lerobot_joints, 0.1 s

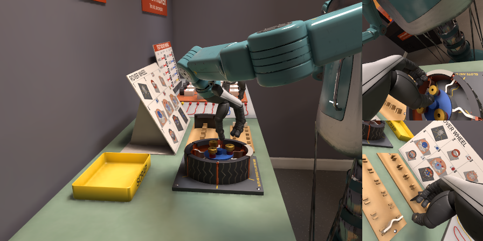R joints -12 47 19 125 57 -72 -5, 381 -374 108, 0 0 -100, 94 34 0, 24, tips 15 27 124, 24 66 125, 6 66 125. L joints 79 24 -88 84 112 -77 -83, 406 54 110, 0 0 -100, 73 69 0, 33, tips 15 -23 124, 24 -71 125, 6 -71 125. Torso joints 341. Base. Camera 421 888 387, 13 -95 -27, -99 -13 -2
{"right_j1.pos": -11.9, "right_j2.pos": 47.3, "right_j3.pos": 18.8, "right_j4.pos": 124.6, "right_j5.pos": 56.6, "right_j6.pos": -71.7, "right_j7.pos": -5.3, "right_grip.pos": 25, "right_thumb_x.pos": 14.5, "right_thumb_y.pos": 27.3, "right_thumb_z.pos": 123.9, "right_index_x.pos": 23.6, "right_index_y.pos": 65.9, "right_index_z.pos": 125.0, "right_middle_x.pos": 6.1, "right_middle_y.pos": 66.3, "right_middle_z.pos": 124.9, "left_j1.pos": 78.7, "left_j2.pos": 24.4, "left_j3.pos": -88.1, "left_j4.pos": 83.6, "left_j5.pos": 112.1, "left_j6.pos": -76.8, "left_j7.pos": -83.5, "left_grip.pos": 35, "left_thumb_x.pos": 14.6, "left_thumb_y.pos": -22.8, "left_thumb_z.pos": 124.2, "left_index_x.pos": 23.6, "left_index_y.pos": -70.9, "left_index_z.pos": 125.2, "left_middle_x.pos": 6.2, "left_middle_y.pos": -71.1, "left_middle_z.pos": 125.2, "t1.pos": 341.3, "forward.pos": 0.0, "left.pos": 0.0, "turn_left.pos": 0.0}

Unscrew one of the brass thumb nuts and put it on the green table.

{"right_j1.pos": -12.0, "right_j2.pos": 47.3, "right_j3.pos": 18.8, "right_j4.pos": 124.6, "right_j5.pos": 56.6, "right_j6.pos": -71.7, "right_j7.pos": -5.3, "right_grip.pos": 25, "right_thumb_x.pos": 14.6, "right_thumb_y.pos": 27.0, "right_thumb_z.pos": 124.0, "right_index_x.pos": 23.6, "right_index_y.pos": 66.2, "right_index_z.pos": 125.0, "right_middle_x.pos": 6.1, "right_middle_y.pos": 66.2, "right_middle_z.pos": 124.8, "left_j1.pos": 78.9, "left_j2.pos": 18.0, "left_j3.pos": -88.6, "left_j4.pos": 76.0, "left_j5.pos": 112.2, "left_j6.pos": -86.9, "left_j7.pos": -98.4, "left_grip.pos": 19, "left_thumb_x.pos": 15.6, "left_thumb_y.pos": -30.8, "left_thumb_z.pos": 122.7, "left_index_x.pos": 23.6, "left_index_y.pos": -67.9, "left_index_z.pos": 124.7, "left_middle_x.pos": 6.2, "left_middle_y.pos": -67.6, "left_middle_z.pos": 124.2, "t1.pos": 341.3, "forward.pos": -0.2, "left.pos": 0.0, "turn_left.pos": 0.0}
